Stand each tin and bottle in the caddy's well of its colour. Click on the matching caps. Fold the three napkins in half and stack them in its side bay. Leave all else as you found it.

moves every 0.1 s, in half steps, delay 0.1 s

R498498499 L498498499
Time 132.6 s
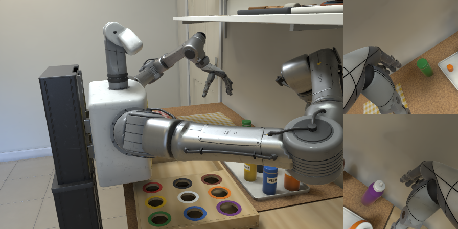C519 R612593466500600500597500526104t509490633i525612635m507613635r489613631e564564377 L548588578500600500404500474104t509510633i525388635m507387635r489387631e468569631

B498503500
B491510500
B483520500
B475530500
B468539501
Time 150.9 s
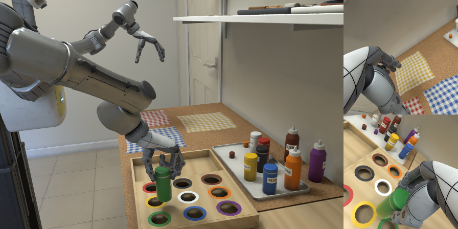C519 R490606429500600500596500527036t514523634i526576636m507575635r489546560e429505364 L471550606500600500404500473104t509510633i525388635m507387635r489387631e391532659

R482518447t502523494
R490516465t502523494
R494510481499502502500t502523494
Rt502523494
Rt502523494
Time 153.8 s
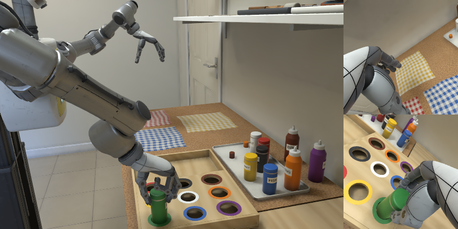C519 R488616419499600500597501526036t514523634i525577636m507575635r489546560e426503364 L471550606500600500404500473104t509510633i525388635m506387635r489387631e392532659

R498508501t502523494
R498510501t502523494
R498510501t502523494i499487497
R498510501t502523494
R498510501t502523494
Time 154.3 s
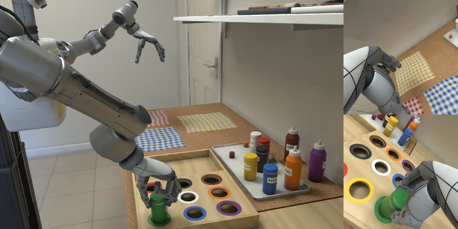C519 R488619419499600500597501526036t514523634i525576636m507575635r489546560e428506363 L471550606500600500404500473104t509510633i525388635m507387635r489387631e392532659

R496510499t502523494
R496508499t502523494
R496506501t502523494
R498506501t502523494
R498506501t502523494
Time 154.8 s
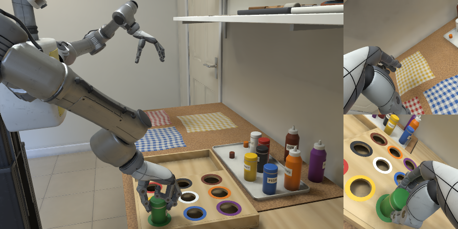C519 R487622419499600500597501526036t514523634i525576636m507575635r489546560e429508363 L471550606500600500404500473104t509510633i525388635m507387635r489387631e391532659

R498504501t502523494
R498504501t502523494
Rt502523494
R498498501t501523494m500491497
Rt501523494
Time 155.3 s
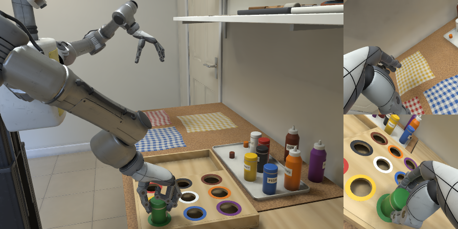C519 R487622419499600500597501526036t514524634i525576636m507575635r489546560e430509363 L471550606500600500404500473104t509510633i525388635m507387635r489387631e392532659

Rt501523494
Rt501523494
Rt501523494
Rt501523494
Rt501519496i498489498m500493498
Rt500507499i499496499m500497499
Rt500499500i500501500m500501500
hold
Ri500501500m500501500
Rt500499500
Rt500498500i500502500m500502500
Rt499494500i500506500m500508500r500499503
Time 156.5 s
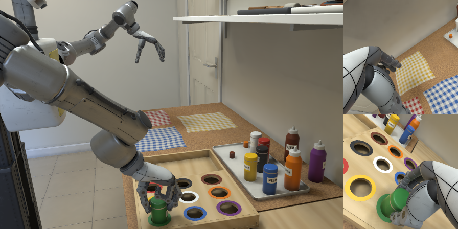C519 R488622419499600500597501526041t514521634i525579636m507577636r489546560e429509363 L471550606500600500404500473104t509510633i525388635m506387635r489387631e392532659

Rt499492500i500509500m500511500r500499506
Rt499494500m500508500r500499506
Rt500498500r500499506
Rr500499505
Rr500499504
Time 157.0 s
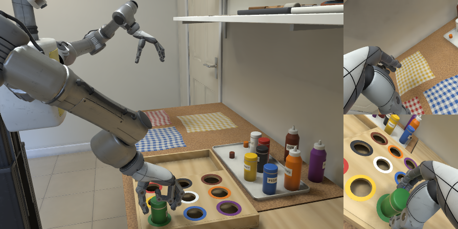C519 R488622419499600500597501526058t513514634i525588636m507588636r489544568e429509363 L471550606500600500404500473104t509510633i525388635m507387635r489387631e392532659

hold
hold
R498488499
R496474499
R496456501
R499442502
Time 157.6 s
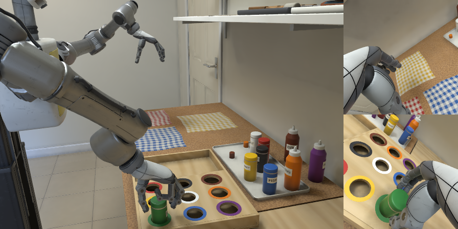C519 R487620419499600500597501526057t513514634i525588636m507588636r489544571e428507363 L471550606500600500404500473104t509510633i525388635m506387635r489387631e392532659

R507440508
R515448514
R528464525
R541478534500502500500t500499500
R555490546502504499500
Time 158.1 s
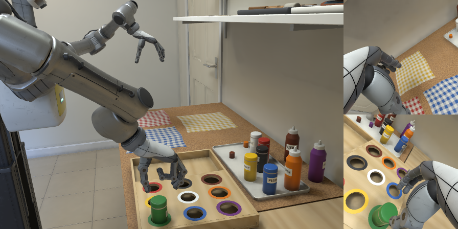C519 R491607422499600500597501526057t513514634i525588636m507588636r489544571e424500365 L471550606500600500404500473104t509510633i525388635m506387635r489387631e392532659

R566496555501506498500
R574500561499506498500
R575498563m500501500
R576498565499504498500
R576498565499506498500e584580529
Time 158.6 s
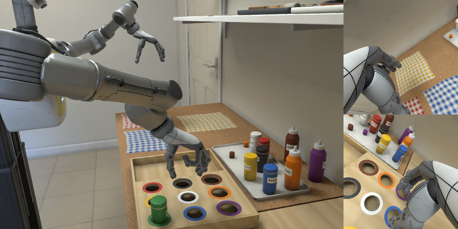C519 R509606437499600500598501522058t513514634i525588636m507588636r489544571e441520364 L471550606500600500404500473104t509510633i525388635m507387635r489387631e392532659

R578498565499506498500e588570543
R578498565499504498500t500499500i500501500
R576498565499504498500
R575498563499506498500
R577498563
